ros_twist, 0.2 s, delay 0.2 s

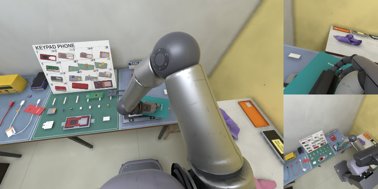R 422 -91 902, 54 -17 -82, -30 -95 1, 35, tips 13 6 97, 13 70 98, 5 38 53, -9 36 47. Base. Camera 122 -8 1441, 57 -6 -82, -11 -99 0

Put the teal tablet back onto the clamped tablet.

twist: {linear: {x: 0.005, y: 0.026, z: -0.051}, angular: {x: 0.02, y: -0.01, z: 0.28}}
gripper: {position: 0.020}
thumb: {thumb_x: 0.000, thumb_y: 0.000, thumb_z: 0.000}
index: {index_x: 0.000, index_y: 0.000, index_z: 0.000}
middle: {middle_x: 0.000, middle_y: 0.000, middle_z: 0.000}
ring: {ring_x: 0.000, ring_y: 0.000, ring_z: 0.000}
cmd_vel: {linear: {x: 0.000, y: 0.000}, angular: {z: 0.00}}
